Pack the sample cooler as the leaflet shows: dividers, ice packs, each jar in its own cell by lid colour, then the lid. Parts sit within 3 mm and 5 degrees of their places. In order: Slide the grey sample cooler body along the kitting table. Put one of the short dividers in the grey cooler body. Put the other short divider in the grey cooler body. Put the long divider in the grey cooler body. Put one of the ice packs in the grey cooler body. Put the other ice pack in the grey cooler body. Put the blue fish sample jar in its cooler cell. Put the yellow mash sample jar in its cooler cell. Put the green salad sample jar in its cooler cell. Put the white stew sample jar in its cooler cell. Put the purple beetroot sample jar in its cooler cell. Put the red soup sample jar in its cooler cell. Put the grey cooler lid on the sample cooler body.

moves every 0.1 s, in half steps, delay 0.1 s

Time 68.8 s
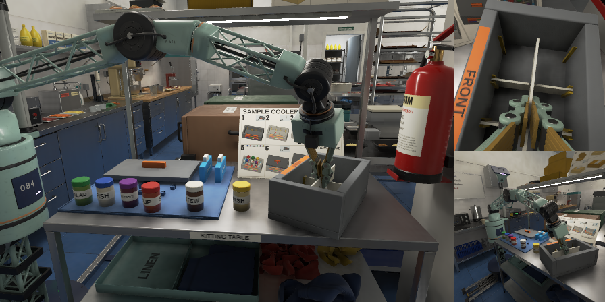C517 R573586469523592533582500442002e443479468

R500530500
R500532500
R500528500
R500518500
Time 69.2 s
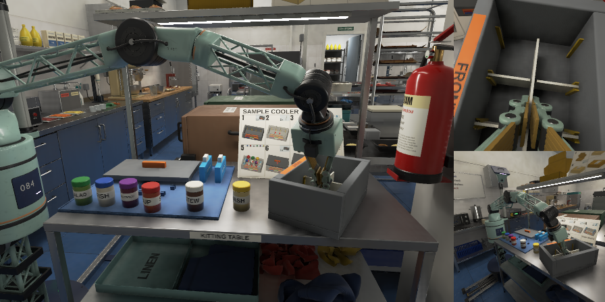C517 R573592469523592533582500443002e443482468

hold
hold
hold
hold
R500502500500500500512
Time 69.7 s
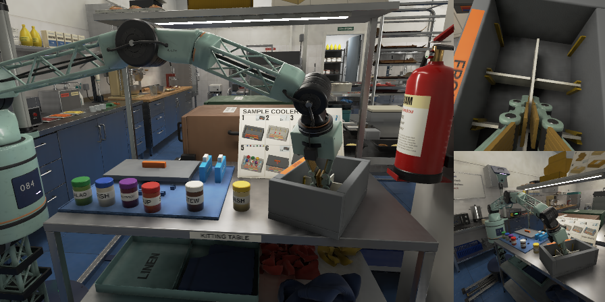C517 R573594469523591533582500442002e443483468

hold
hold
hold
hold
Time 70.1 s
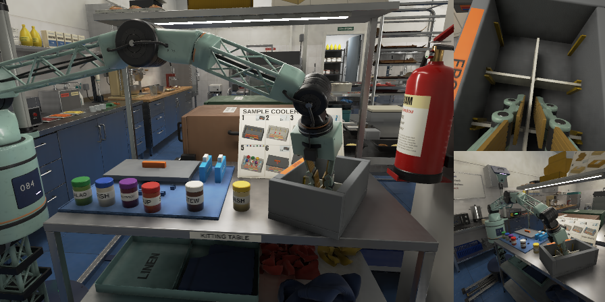C517 R573594469523591533582500442018e443483468

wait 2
R500476500
R500450500
R500424500
R500420500
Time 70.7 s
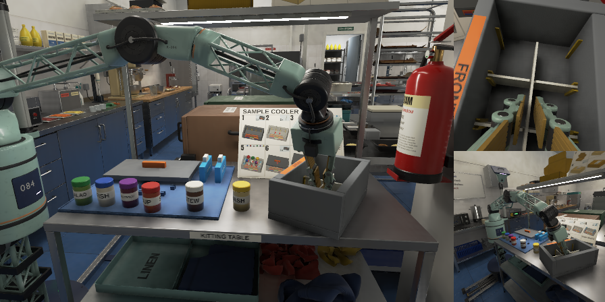C517 R573589469524591533582500442018e443480468

R501438502
R500460500
R500500500
R500524500
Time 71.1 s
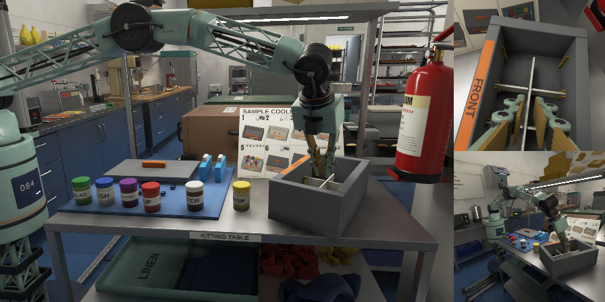C517 R573575469524592532582499442018e441473469

R500522500
R500510500
hold
hold
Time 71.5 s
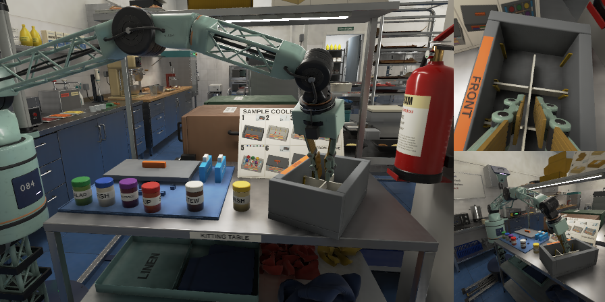C517 R573579469523591533582500443018e442475468

R500502500
B500492500
B500479500
B500468500
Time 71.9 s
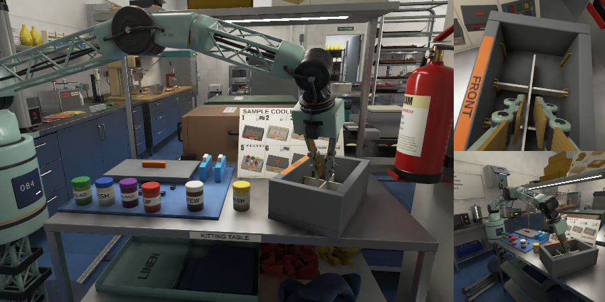C517 R573579468523592533582500442018e442475468

B500469500
B500480500
hold
hold
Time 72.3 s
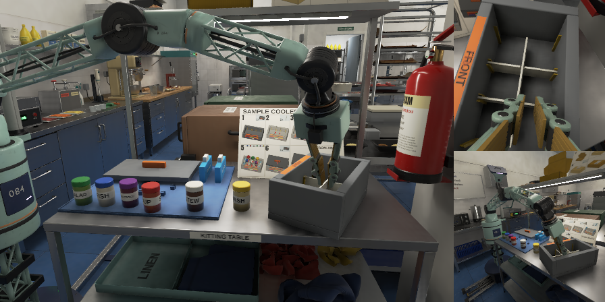C517 R572579456524591533582500442018e440475456

hold
hold
hold
hold
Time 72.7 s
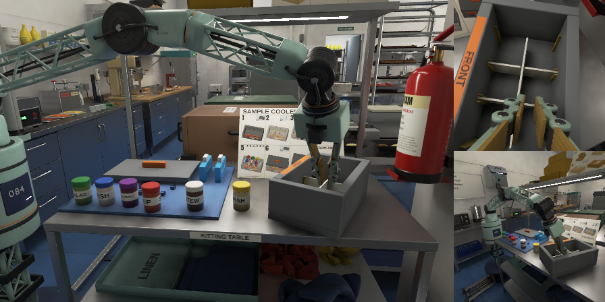C517 R572579456523591533582500442018e440475456

R499496502
R490472509498494501500
R480448520498484501500
R465442532497474503500
R455458541495466505500
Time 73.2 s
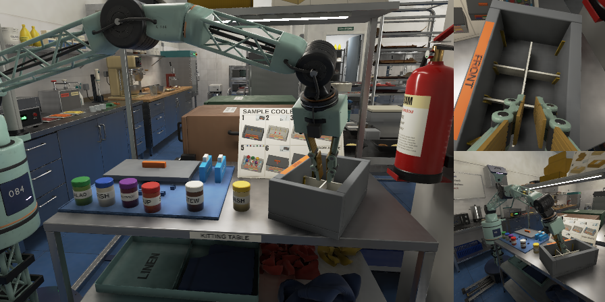C517 R570573458522592533585499447018e439471457

R449474549493462506500
R449482549493462504540
R449490549495462503540
R449494549495460505540
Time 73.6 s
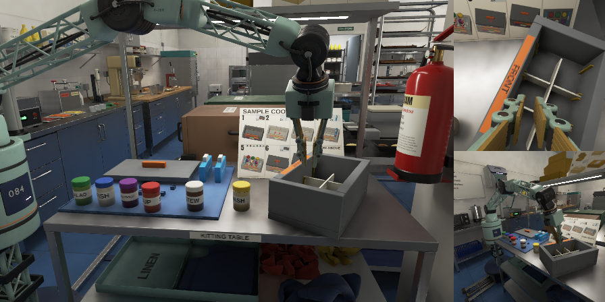C517 R560567468513593533595498470018e437460463

R449496549493460506535
R449498551493462506500
R447500551493462504500
R448502547492462502500
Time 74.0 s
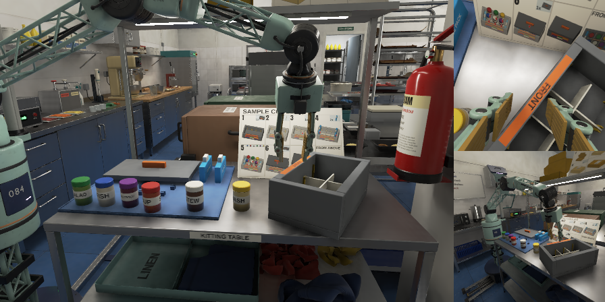C517 R549565478503595531600498497062e435453470

R449502549492460502500
R449502549492462502500
R449504549493462504500
R449502549494462502500
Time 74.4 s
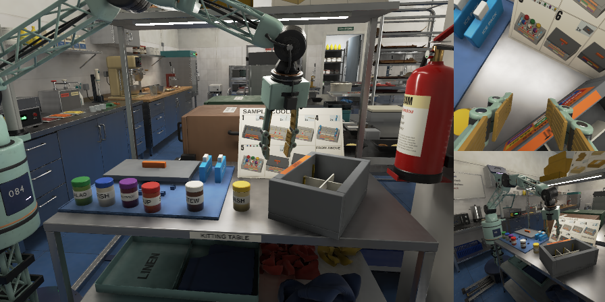C517 R539566488495597526597498525062e432444478

R452502548494462500500
R451502548494462500500
R451500548494462500500
R448502547494462500500
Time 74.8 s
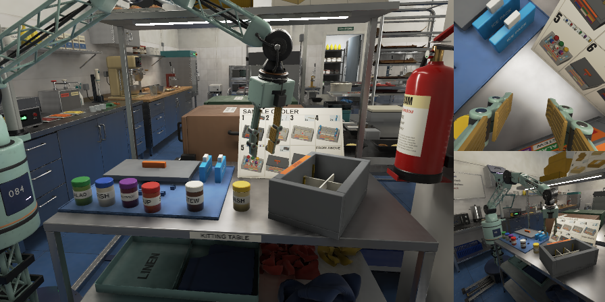C517 R529567497491597520588498548062e428435487

R448500547494462500500
R449500549494462500500
R451502548495464497500
R449504549495464497500
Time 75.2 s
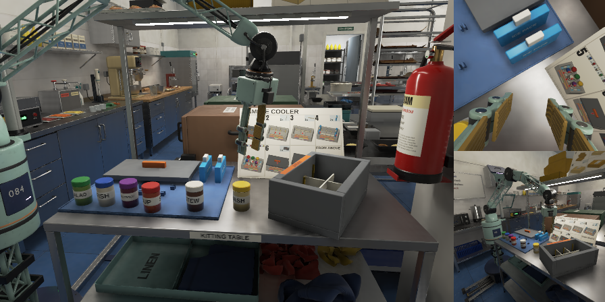C517 R517567509488599512569499573062e423427496

R451504548495462497500
R453506550495462497500
R451506548497462497500
R450508546497464497500
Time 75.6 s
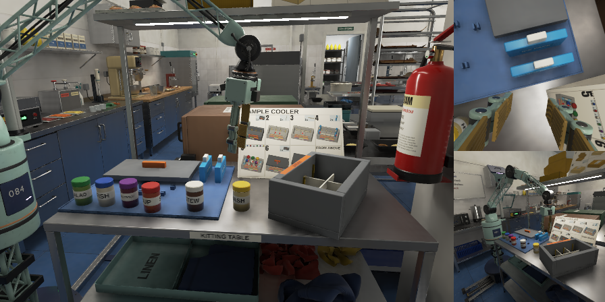C517 R508568518489599507549500587062e417419505

R451512548499464496500
R454516545499466496500
R464522534499474496500
R475524523499482498500
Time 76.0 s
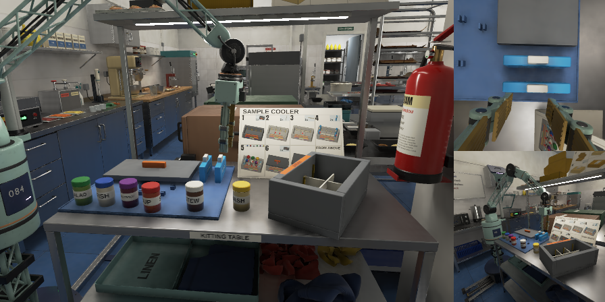C517 R496571529493600502521500598062e411413513

R487516512
R497506505501498502500
R500502500501500502500
hold
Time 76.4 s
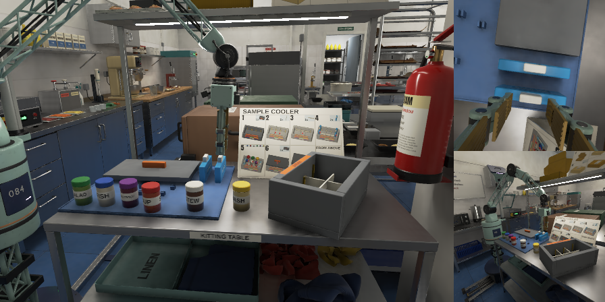C517 R493574532494600501512500599062e411412516

hold
hold
R501518502
R501536502
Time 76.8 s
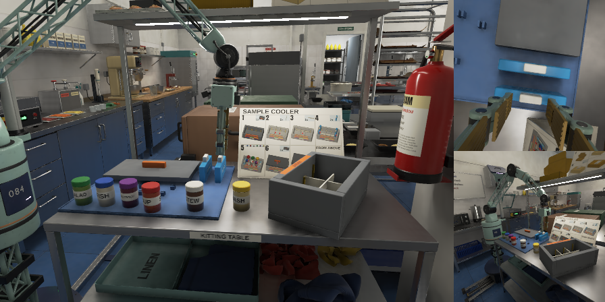C517 R493575532493600501512500599062e411413516

R502542501
R500532500
R500518500
hold
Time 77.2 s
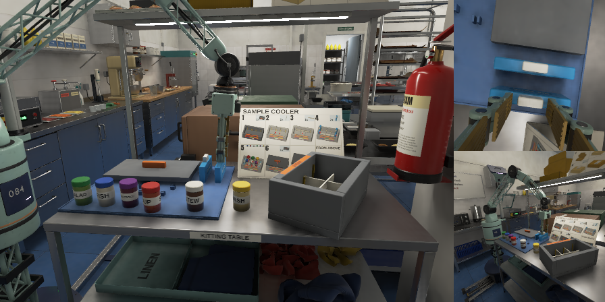C517 R493583532493600501512500599062e414417517

hold
R500498500500500500470
hold
hold
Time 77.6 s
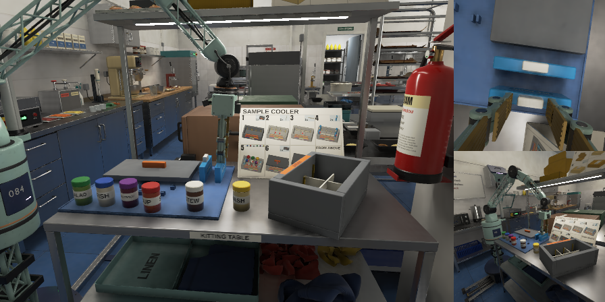C517 R493583532493600501512500599061e415417517

hold
hold
hold
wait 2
R501472498
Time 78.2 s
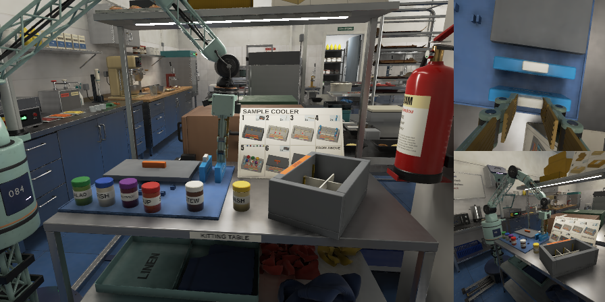C517 R493583532493600501512500599043e415417517

R506442492500498500500
R513420480500492500500
R521424470500488500500
R532430456499484502500
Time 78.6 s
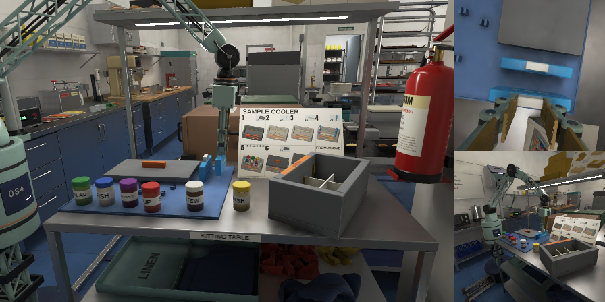C517 R494573531494600501510500600043e411413515

R539438444498482501500
R549452433498478501500
R553458426498474499500
R558468421496472499500
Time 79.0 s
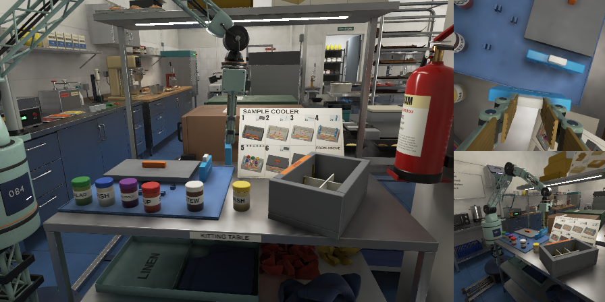C517 R502560519493600499496500600043e410411508

R559474416496472499500
R562480412495470497500
R564482411495468497500
R564486411495468495500
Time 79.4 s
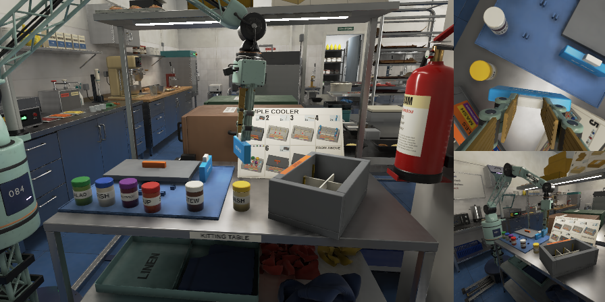C517 R515553502492600496475502597043e416416500

R565486411495468495500
R565486409497468495500
R565484411497468495500
R564488411497470495500
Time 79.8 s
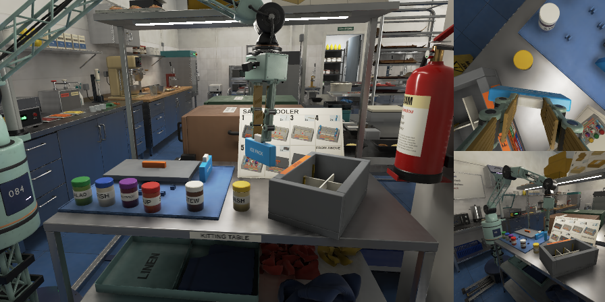C517 R529550483495600493452504588043e422425491

R564486411495470495500
R564490413495470495500
R562492413497470495500
R561498416497470495500
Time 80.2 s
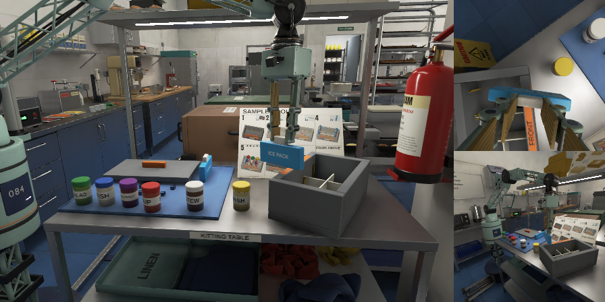C517 R542547464498600491434505575043e429437481

R558504421497472495500
R544516441497478495500
R529522461497486495500
R516516483
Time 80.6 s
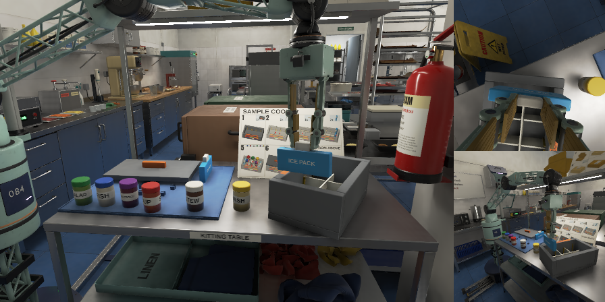C517 R553548448501600491420506560043e436453472

R507504496
hold
hold
R501502504500498500500
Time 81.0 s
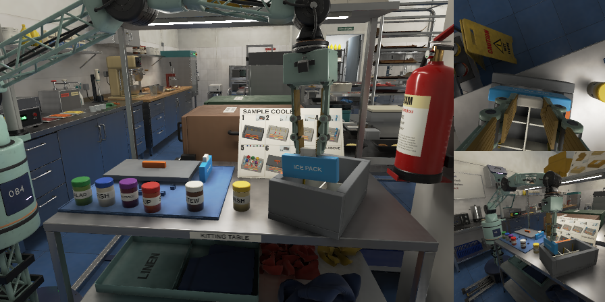C517 R555550445503599489419509558043e436454472

R501506504
R501508502
R500510500
R498510501
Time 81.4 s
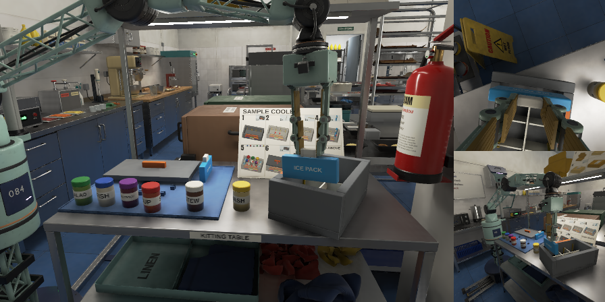C517 R555551446503599489418509557043e436455472

R499508502501500502500
R498504501501500504500
R499506498503500505500
R503508495503500505500
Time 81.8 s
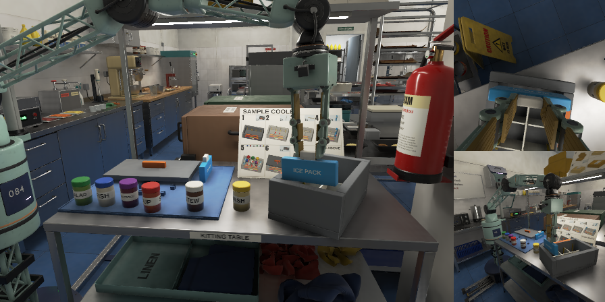C517 R555553446502599490418507557043e437457472

R505512495503500505500
R505520495503500505500
R505524495503500505500
R503518495
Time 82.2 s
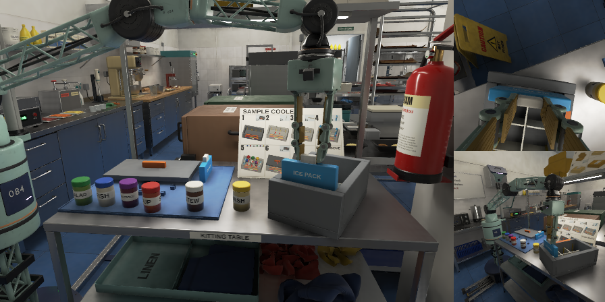C517 R556556445498600493418503557043e441468470

R499506498501500502500
hold
hold
R500516500
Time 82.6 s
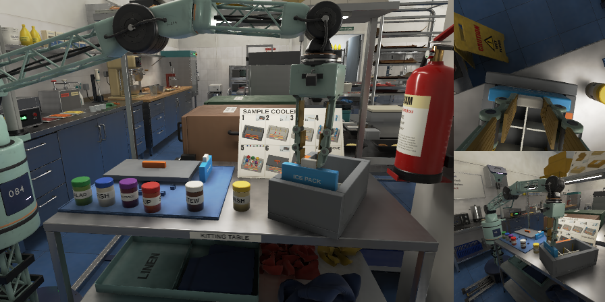C517 R556558444497600494418501557043e442474469

R500532500
R502548499
R500554500
R500558500
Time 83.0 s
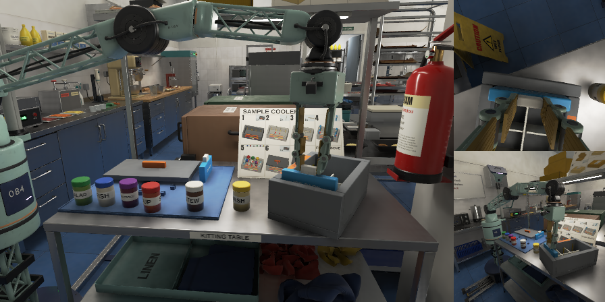C517 R556564444496600494418500557043e443476469

R500554500
R502542499
R501532502500500500500
R501520502
